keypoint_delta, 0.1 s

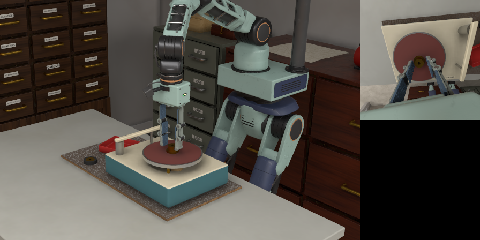R -12 679 1591, 1 100 0, -80 1 60, 41. Base. Camera 828, 1 36 93, 100 -2 0

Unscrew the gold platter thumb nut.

R502501499491500491507500508
